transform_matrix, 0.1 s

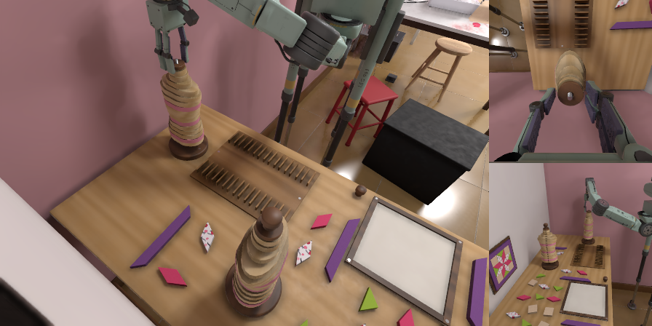R 606 -353 324, 0 0 -100, 98 -19 0, 52. Base. Camera 1150 76 695, -61 -23 -76, -42 91 6
matrix: 0.194 0.981 -0.001 0.606 0.981 -0.194 0.000 -0.353 0.000 -0.001 -1.000 0.324; gripper: 0.052
base: 0.000 0.000 0.000

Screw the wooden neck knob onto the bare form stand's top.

matrix: 0.194 0.981 -0.001 0.606 0.981 -0.194 0.000 -0.353 0.000 -0.001 -1.000 0.328; gripper: 0.057
